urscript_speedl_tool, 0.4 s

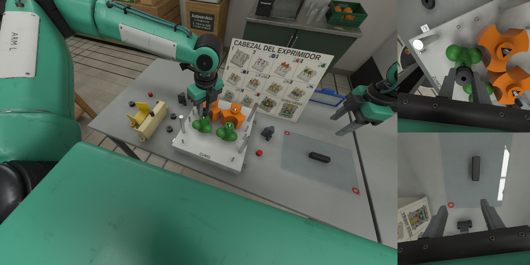R 482 387 281, 0 100 -1, -24 -1 -97, 59. L 19 394 353, 0 100 0, 82 0 58, 28. Base. Camera 1387, 0 84 54, 100 0 0

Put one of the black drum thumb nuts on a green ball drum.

speedl(in_tool([-0.001, 0.000, 0.000, 0.00, 0.00, 0.00]), a=5) # right
rq_move(118) # right
speedl(in_tool([-0.002, 0.001, 0.004, 0.00, 0.00, -0.01]), a=5) # left
rq_move(254) # left
set_base([0.000, 0.000, 0.000])
